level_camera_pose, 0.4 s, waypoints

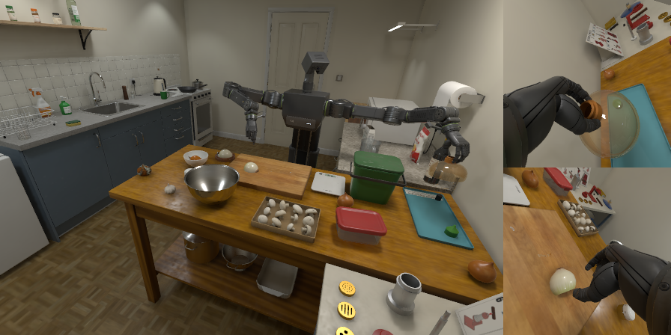R 28 499 1306, 0 100 0, 7 0 -100, 26, tips 13 13 105, 12 65 105, 5 36 62, -9 34 55, -18 32 50. L 863 410 938, 2 99 -14, -8 14 99, 34, tips 13 -16 104, 18 -61 105, 3 -63 105, -11 -55 102, -23 -57 92. Base. Camera 693, 2 46 89, 100 -3 0
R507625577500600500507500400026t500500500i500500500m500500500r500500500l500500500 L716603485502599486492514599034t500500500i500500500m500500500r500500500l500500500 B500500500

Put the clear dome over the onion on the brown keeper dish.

R507625577500600500507500400025r500500499 L714591487500598482501518598019t502476493i499514496m500510497r500501500
